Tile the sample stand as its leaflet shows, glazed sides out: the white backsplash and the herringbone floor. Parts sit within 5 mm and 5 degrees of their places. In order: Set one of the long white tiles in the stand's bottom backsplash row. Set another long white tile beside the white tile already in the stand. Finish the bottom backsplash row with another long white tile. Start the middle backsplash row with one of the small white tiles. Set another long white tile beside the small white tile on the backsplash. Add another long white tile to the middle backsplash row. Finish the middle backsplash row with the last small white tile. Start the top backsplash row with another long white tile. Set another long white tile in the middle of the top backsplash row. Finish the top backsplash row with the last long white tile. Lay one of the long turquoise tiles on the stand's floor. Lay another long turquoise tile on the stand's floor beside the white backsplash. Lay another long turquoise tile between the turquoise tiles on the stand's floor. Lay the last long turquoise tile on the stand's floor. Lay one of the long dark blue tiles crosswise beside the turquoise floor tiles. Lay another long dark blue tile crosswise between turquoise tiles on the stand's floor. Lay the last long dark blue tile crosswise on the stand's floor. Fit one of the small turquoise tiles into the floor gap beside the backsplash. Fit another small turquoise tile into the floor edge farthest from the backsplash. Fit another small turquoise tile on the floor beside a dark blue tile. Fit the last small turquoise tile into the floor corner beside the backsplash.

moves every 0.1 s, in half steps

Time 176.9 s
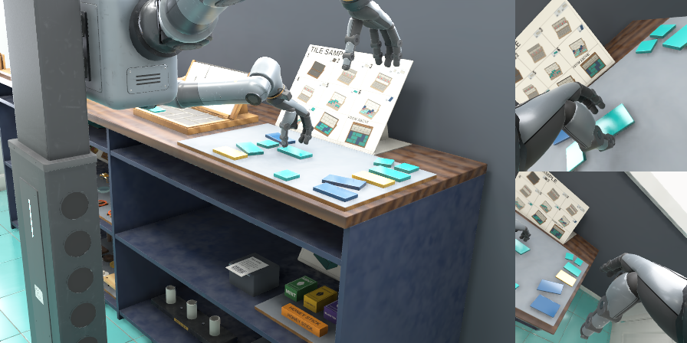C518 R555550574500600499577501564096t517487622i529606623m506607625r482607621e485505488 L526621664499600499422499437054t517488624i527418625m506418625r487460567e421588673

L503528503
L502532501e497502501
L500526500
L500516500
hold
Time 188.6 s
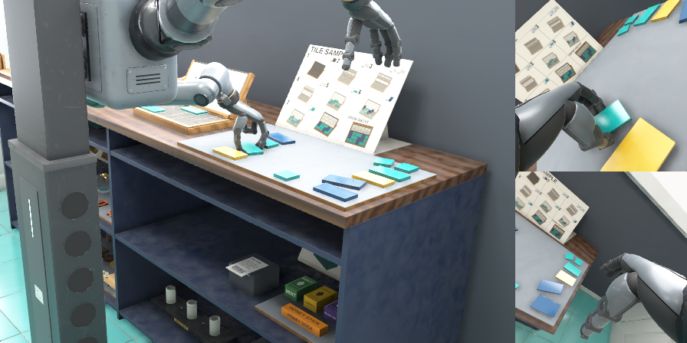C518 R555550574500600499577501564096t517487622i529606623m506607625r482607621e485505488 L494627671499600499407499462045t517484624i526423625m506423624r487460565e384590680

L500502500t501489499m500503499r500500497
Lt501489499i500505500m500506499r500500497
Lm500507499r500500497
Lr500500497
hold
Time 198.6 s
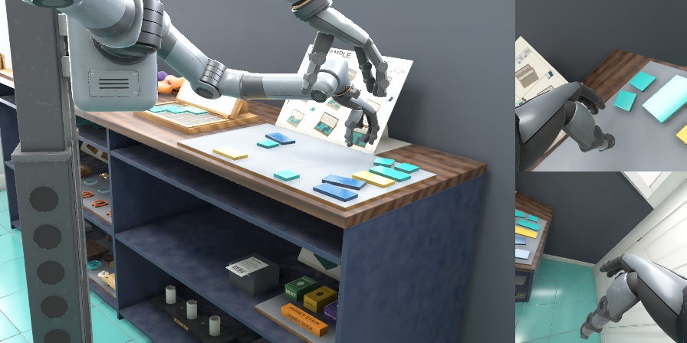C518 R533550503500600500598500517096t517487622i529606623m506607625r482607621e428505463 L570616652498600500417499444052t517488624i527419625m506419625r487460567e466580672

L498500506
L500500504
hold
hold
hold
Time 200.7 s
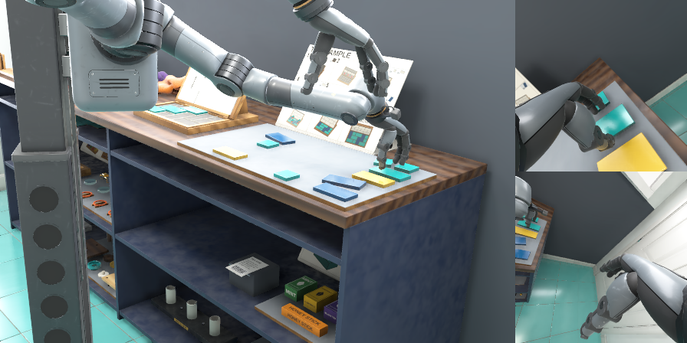C518 R533550503500600499598501518096t517487622i529606623m506607625r482607621e429505463 L586621622499600500425500434052t517488624i527419625m506419625r487460567e484571642

L500500500
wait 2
L499512502
L501524503497500501500
L501530503
L501526503
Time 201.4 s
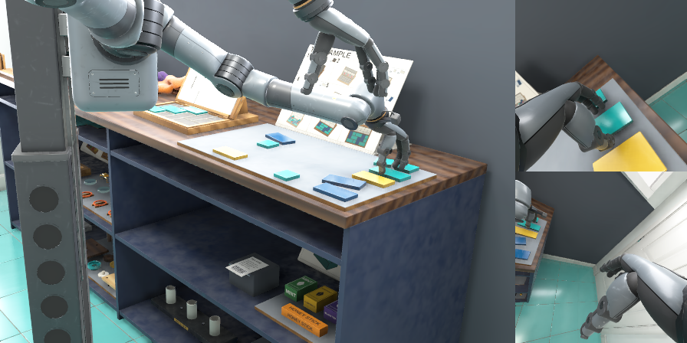C518 R533550504500600499598501518096t517487622i529606623m506607625r482607621e429505463 L586625623499600499424498435052t517488624i527419625m506419625r487460567e483572641

L499516502
hold
L498504499t500497500i500503500m500503500
Lt500491500i499508500m500509500
Lt500488500i499512500m500512500
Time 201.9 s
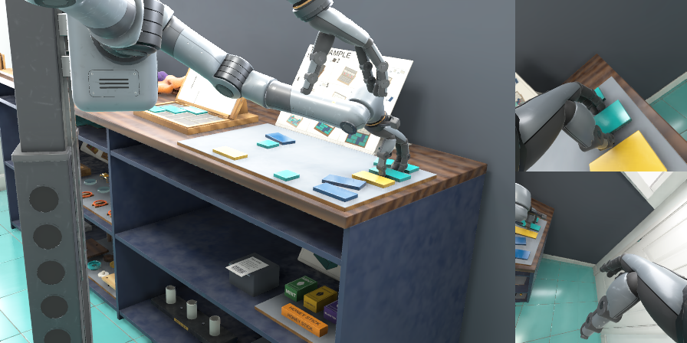C518 R533550504500600499598501518096t517487622i529606623m506607625r482607621e429505463 L586627623499600499424499435046t517485624i526422625m506422624r487460567e483572641

Lt500499500i500499500m500499500
Lt501495499i500500499m500499499r500500499
Lt501490498i500501499m500501499r500500497
Li500504499m500503499
Lt501490499i499506500m500506500r500500497
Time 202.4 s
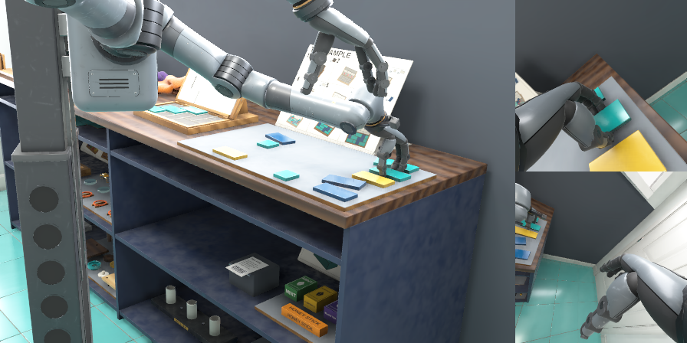C518 R533550503500600499598501518096t517487622i529606623m506607625r482607621e429505463 L586627623499600499424499435044t517483623i526423624m506422624r487460564e483572641

Lm500506499r500500497
Lr500500497
Lm500505499r500500497
hold
L499494502r500499497
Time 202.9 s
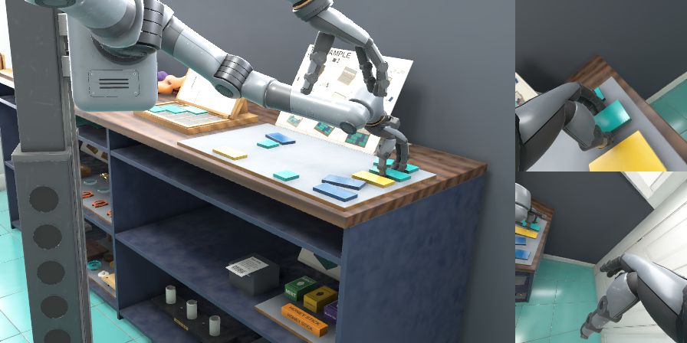C518 R533550503500600499598501518096t517487622i529606623m506607625r482607621e429505463 L586627623499600499424499435044t517484624i526423625m506423624r487460560e483572641

L498474504
L487458516500496500500e497500533
L464454541502488501500r500499499
L445464562500480500500
L440478568499470502500
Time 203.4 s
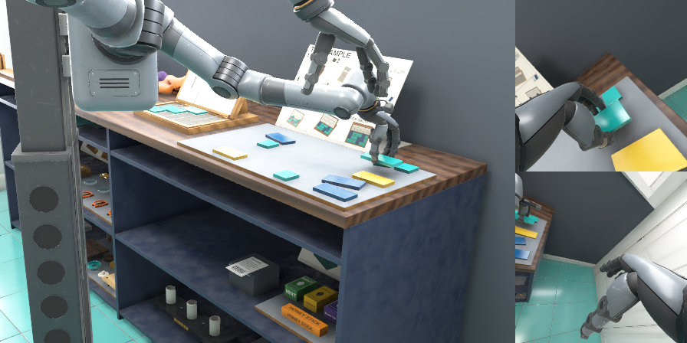C518 R533550503499600499598501518096t517487622i529606623m506607625r482607621e429505463 L579618630499600499430499429044t517484624i526423625m506423624r487458557e479576651

L443492565501464503500r500499499
L448498559502462501500
L447498556502462501500
L443498559499462502500
L439498566499462502500
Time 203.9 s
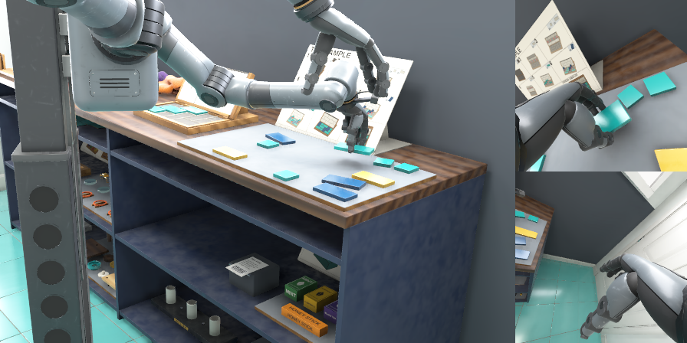C518 R534550503499600499598501518096t517487622i529606623m506607625r482607621e429505463 L564617647499600499458499409044t517483624i526423625m506423624r486457557e471583658

L433498570502462501500e463522532
L426498569502464501500
L421496571501466503500
L417496570501470503500e441532517
L416498567500476500500e431554468
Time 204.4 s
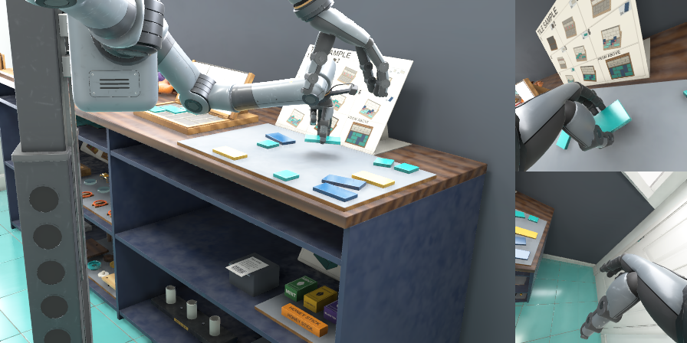C518 R534550504499600499598501518096t517487622i529606623m506607625r482607621e429505463 L544616665499600499489499401044t517483624i526423625m506423624r486457556e457590666

L412498568500480500500e426560444
L407500564501484503500e428544460
L408500562503490503500e427532483
L409500564502494501500
L410500562502498501500
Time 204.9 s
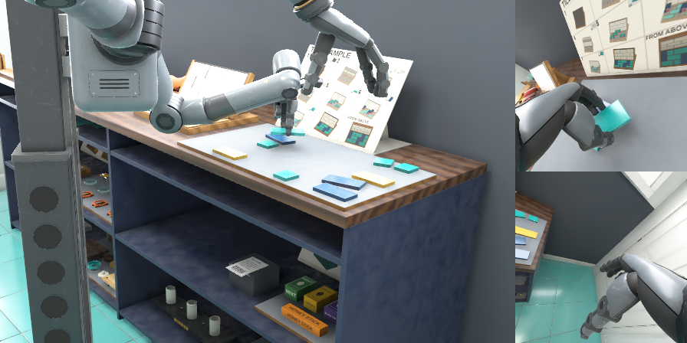C518 R533551503499600499598501518096t517487622i529606623m506607625r482607621e429505463 L520616682499600499501499400044t517483624i526423625m506423624r486457556e437601658

L410498562502504501500
L410496561502510501500
L409496560500514500500
L409498558500518500500
L409498560502524501500e387478517
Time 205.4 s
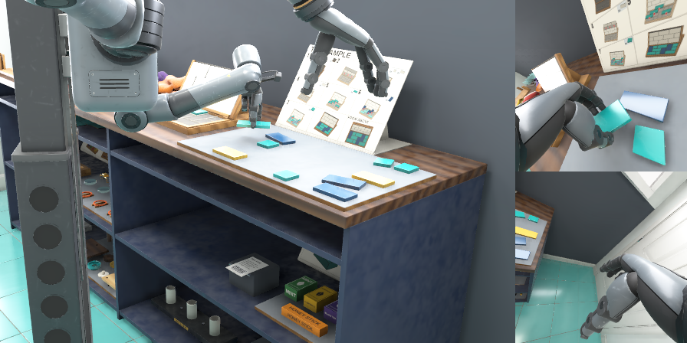C518 R533550504499600499598501518096t517487622i529606623m506607625r482607621e429505463 L495615699500600499491499400044t517483624i526423625m506423624r486457556e410601663

L410498561502528501500e383468512
L414498558500532500500
L415496556500536500500
L420496552500536500500
L429498547500536500500
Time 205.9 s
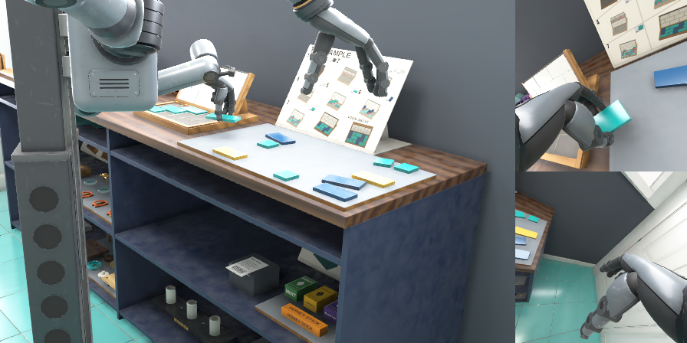C518 R533550504500600499598501518096t517487622i529606623m506607625r482607621e429505463 L471615714499600499460498408044t517484624i526423625m506423624r486457556e380591662

L435498543502536501500
L434498544502536501500
L434498544500536500500
L432500546501534498500e443438496
L423504551501530498500e450442495
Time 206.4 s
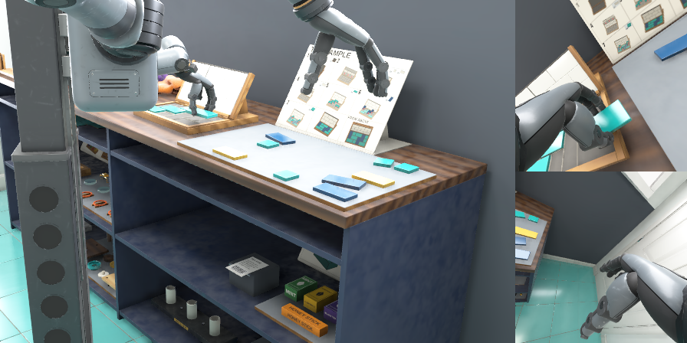C518 R533550504500600499598501518096t517487622i529606623m506607625r482607621e429505463 L453615726499600499431499427044t517484624i526423625m506423624r486457556e362576660

L429514547500520500500e476476484
L455526531500510500500e499510480
L479528515e505514487
L492516503
L498506499
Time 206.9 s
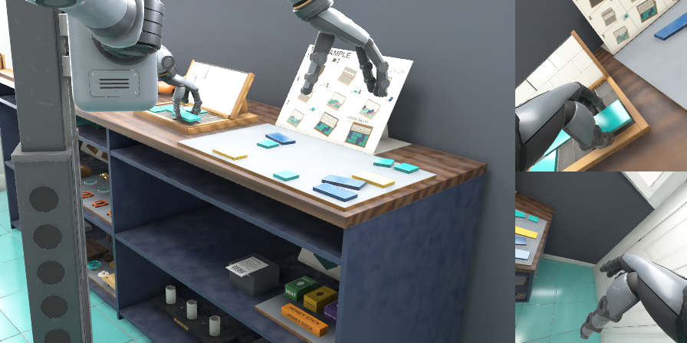C518 R533550504499600499598501518096t517487622i529606623m506607625r482607621e429505463 L442620734499600499424499435044t517484624i526423625m506423624r486457556e360574657

hold
hold
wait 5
L500500500
hold
hold
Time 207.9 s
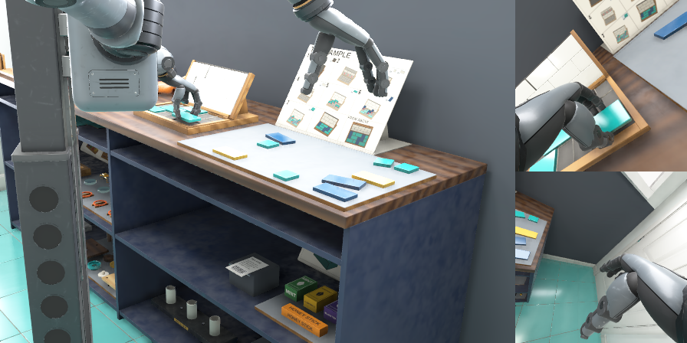C518 R533550504500600499598501518096t517487622i529606623m506607625r482607621e429505463 L442620734499600499425499434044t517484624i526423625m506423624r486457556e360574657

hold
L502508501499500502500
L502514501498500504500t500492499i500504499m500503499
L502510501t500497500i500501500m500501500
L499504502t500501500i500499500m500499500
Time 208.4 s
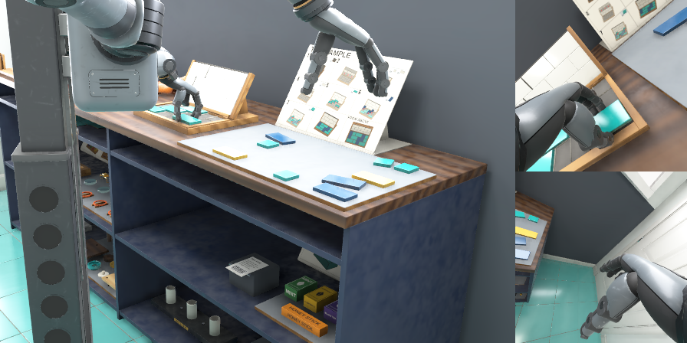C518 R533550504500600499598501518096t517487622i529606623m506607625r482607621e429505463 L442622734497600499425497434045t516484624i526423625m506423624r486457556e360575657

Lt500501500i500499500m500499500
Lt500502500i500498500m500498500
Lt500503500i500497500m500497500r500501502
Lr500501505
Lr500502506
